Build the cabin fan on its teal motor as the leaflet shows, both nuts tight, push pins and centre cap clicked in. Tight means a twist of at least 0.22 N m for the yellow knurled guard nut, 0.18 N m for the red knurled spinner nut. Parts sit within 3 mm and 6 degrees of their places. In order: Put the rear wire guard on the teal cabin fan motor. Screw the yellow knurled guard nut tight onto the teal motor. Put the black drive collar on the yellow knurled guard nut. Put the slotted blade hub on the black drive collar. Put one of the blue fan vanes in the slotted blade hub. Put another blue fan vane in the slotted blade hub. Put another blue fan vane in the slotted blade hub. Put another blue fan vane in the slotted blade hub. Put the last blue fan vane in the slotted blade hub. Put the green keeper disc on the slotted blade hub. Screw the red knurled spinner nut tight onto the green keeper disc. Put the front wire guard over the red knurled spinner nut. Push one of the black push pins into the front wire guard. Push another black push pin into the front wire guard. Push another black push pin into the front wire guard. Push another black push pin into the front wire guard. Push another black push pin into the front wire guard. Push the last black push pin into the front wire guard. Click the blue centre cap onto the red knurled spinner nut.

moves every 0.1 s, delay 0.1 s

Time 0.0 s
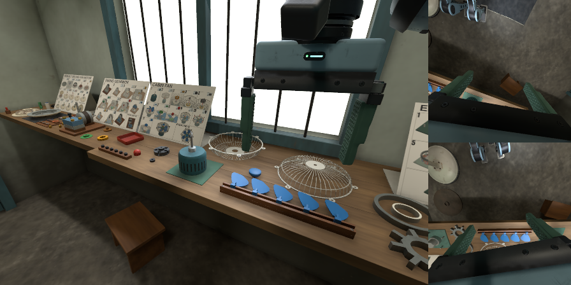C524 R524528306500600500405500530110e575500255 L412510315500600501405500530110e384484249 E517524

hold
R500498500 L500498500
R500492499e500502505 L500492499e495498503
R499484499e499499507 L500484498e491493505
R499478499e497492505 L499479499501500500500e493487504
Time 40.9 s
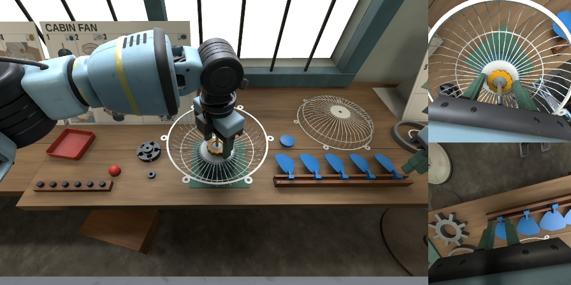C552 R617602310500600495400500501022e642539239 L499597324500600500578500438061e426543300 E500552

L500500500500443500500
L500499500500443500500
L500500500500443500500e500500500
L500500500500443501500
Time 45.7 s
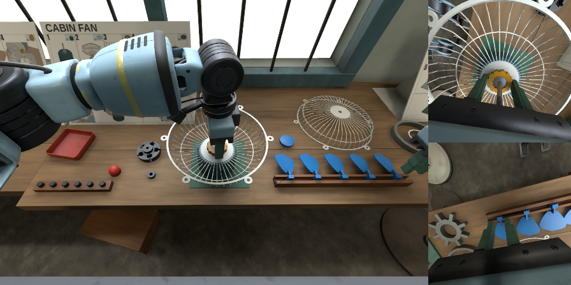C552 R617602310500600495400500501022e642539239 L499598324500600500506500600049e426544300 E500552

L500500500500557499500
L500500500500556500500e499497500
L500500500500557500500
L500500500500558499500
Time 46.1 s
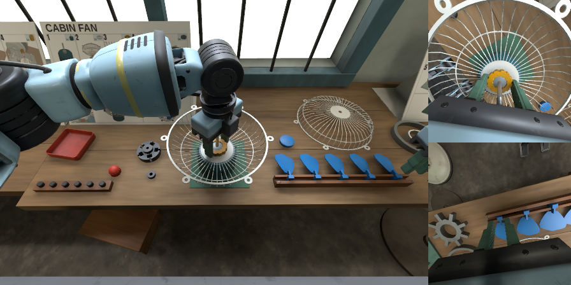C552 R617602310500600495400500501022e642539239 L499598324500600500573500568049e426544300 E500552

L500500501500557499500e499498500
L500500501500557500500
L500500500500556499500
L500500500500557499500
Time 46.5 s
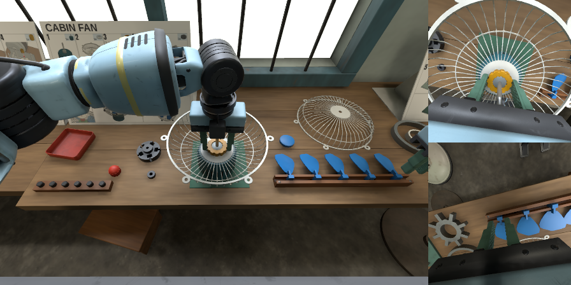C552 R617602310500600496400500501022e642539239 L499598324500600500597500477049e426543301 E500552

L500500500500558500500e500497500
L500500500500552499500
L500500501500530499500
L500500500500510500500
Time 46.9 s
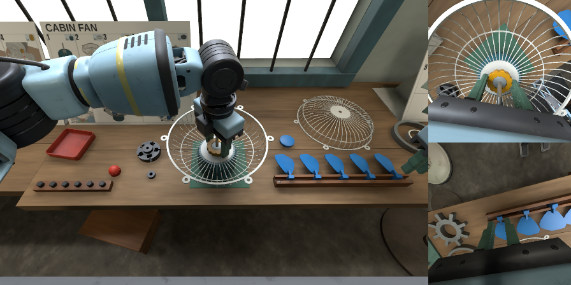C552 R617602310500600496400500501022e642539239 L499598324500600500552500415049e426543300 E500552

hold
hold
L500500500500500500512
hold
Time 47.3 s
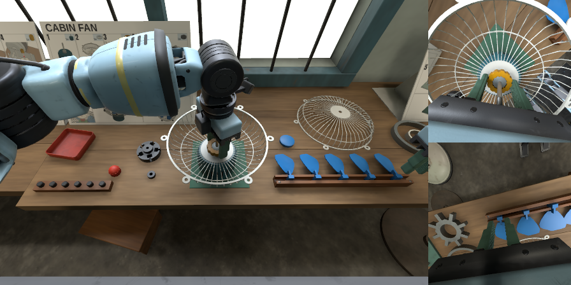C552 R617602310500600495400500501022e642539239 L499598324500600500549500413049e426543300 E500552

hold
hold
L500500500500494500500
L500500500500473500500
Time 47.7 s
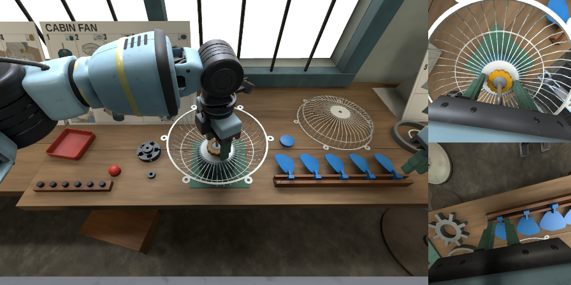C552 R617602310500600495400500501022e642539239 L499598324500600500550500413061e426543300 E500552

L500500500500453500500e500499500
L500500500500445500500
L500500500500443500500
L500500500499443500500e500500500
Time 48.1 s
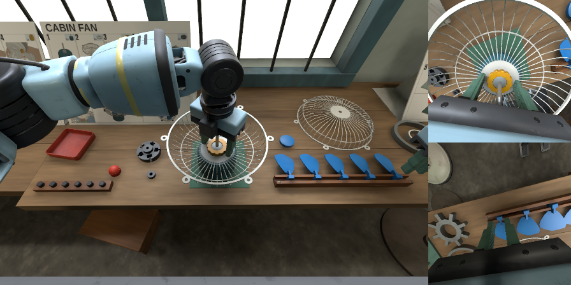C552 R617602310500600496400500501022e642539239 L499598324500600500594500466061e426544300 E500552

L500500500500443500500
L500500500500443500500
L500500500500443500500e500501500
L500500501500443500500
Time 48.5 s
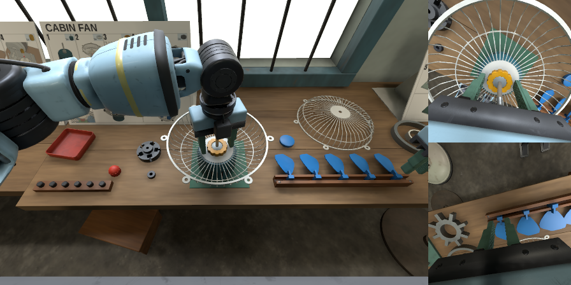C552 R617602310500600495400500501022e642539239 L499598324500600500587500550061e426544300 E500552

L500500500499443500500
L500500500499442500500e500501500
L500500500500443501500
L500500500500443501500e501499500
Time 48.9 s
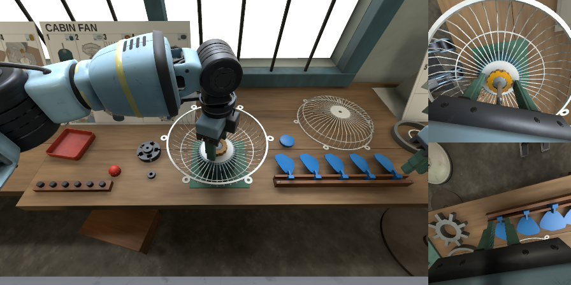C552 R617602310500600495400500501022e642539239 L499598324500600499528500596061e426545300 E500552

L500500500499443500500
L500500500500444500500
L500500500500443500500e499501500
L501500500500443500500
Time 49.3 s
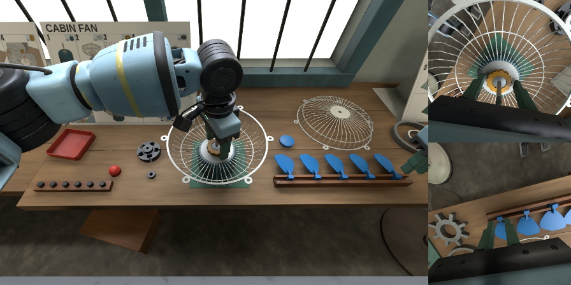C552 R617602310500600495400500501022e642539239 L499598324500600500436500577061e426545300 E500552

L500500500499443500500e500500500
L500500500499444500500
L500500500500442500500
L500500499500443500500e499501500
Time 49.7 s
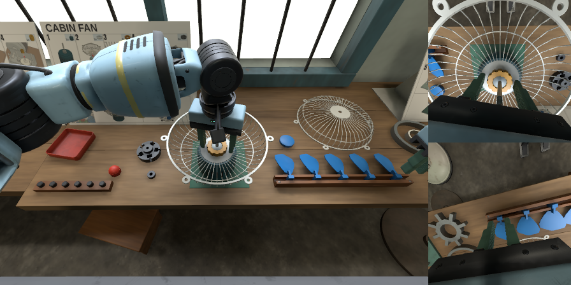C552 R617602310500600496400500501022e642539239 L499598325500600500401500511061e426546300 E500552

L500500500500443500500
L500500500500443500500
L500500500500449500500e500501500
L500500500500470500500
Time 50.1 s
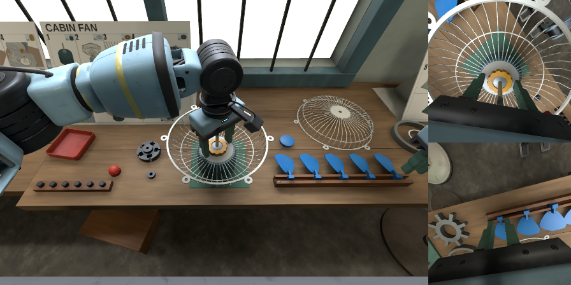C552 R617602310500600495400500501022e642539239 L499598324500600500435500424061e426547300 E500552

L500500500500490500500
hold
hold
L500500500500500500460
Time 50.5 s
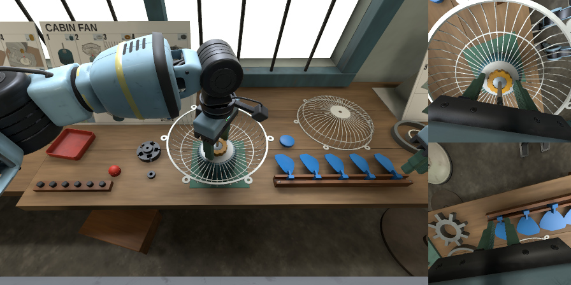C552 R617602310500600495400500501022e642539239 L499598324500600500449500414061e426546300 E500552

L500500500500500500460
L500500500500500500460
L500500501500500500460
L500500501500506500490
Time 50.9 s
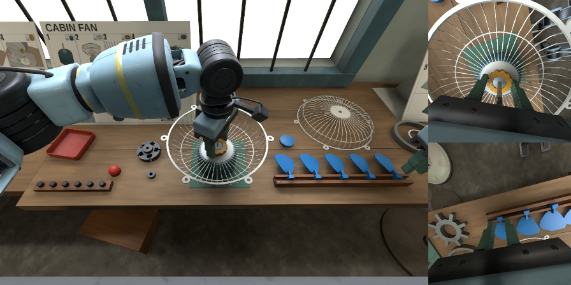C552 R617602310500600495400500501022e642539239 L499598324500600500449500414049e426546300 E500552

L500500501500527500490
L500500501500547500490
L500500501500555500500e500496500
L500500501500557500500
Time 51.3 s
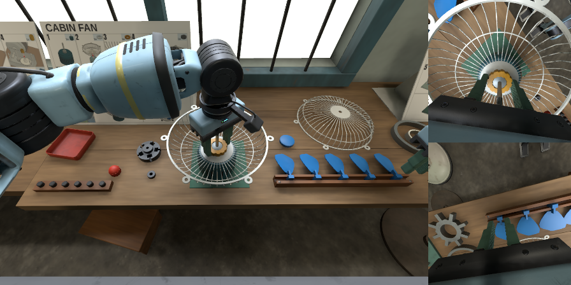C552 R617602310500600496400500501022e642539239 L499598324500600500415500448049e426547300 E500552

L500500501500557500500
L500500501500558499500e501497501
L500500501500558499500
L500500501500558499500
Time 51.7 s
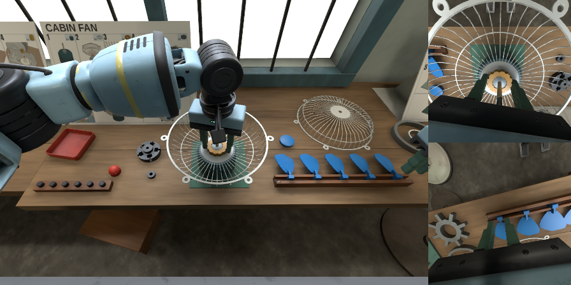C552 R617602310500600495400500501022e642539239 L499598324500600499409500542049e426545300 E500552

L500500501500557499500
L500500501500557499500e500496500
L501500501500557499500
L501500501500558499500
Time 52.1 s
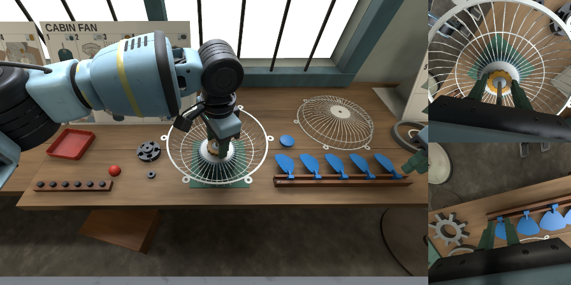C552 R617602310500600496400500501022e642539239 L499598324499600500473500596049e427544301 E500552

L501500501500558499500
L500500501500557499500e498497500
L501500501500558499500
L501500501500557499500
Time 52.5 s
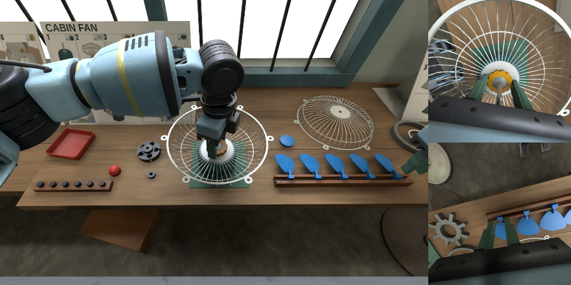C552 R617602310500600495400500501022e642539239 L499598324499600500557500582049e427544301 E500552

L501500501500557499500
L501500500500557499500e499497500
L500500500500557499500
L500500500500557499500
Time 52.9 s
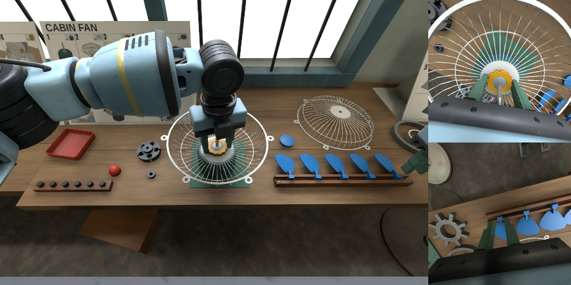C552 R617602310500600495400500501022e642539239 L499598324499600500598501520049e427544300 E500552

L500500500500558499500
L500500500500557499500e499497500
L500500500500556499500
L500500500500551499500
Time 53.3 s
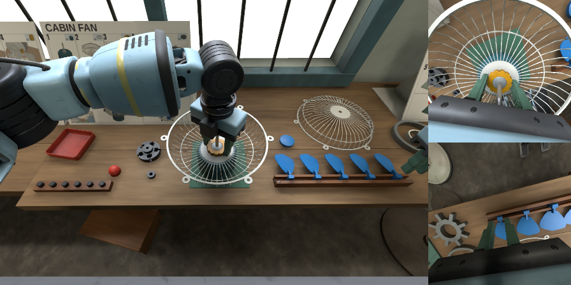C552 R617602310500600496400500501022e642539239 L499598324499600500578501438049e426543300 E500552

L500500500500531499500
hold
hold
L500499500500500500512
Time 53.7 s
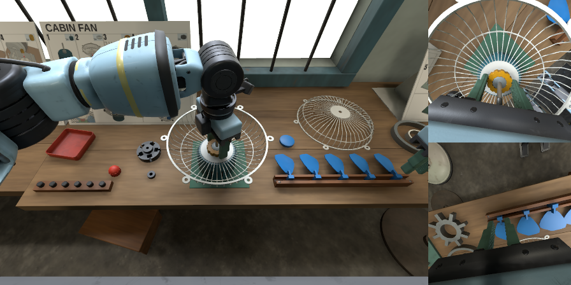C552 R617602310500600495400500501022e642539239 L499598324500600500549501413049e426543300 E500552

hold
hold
L500500500499486499500
L500501500499464499500e499499500
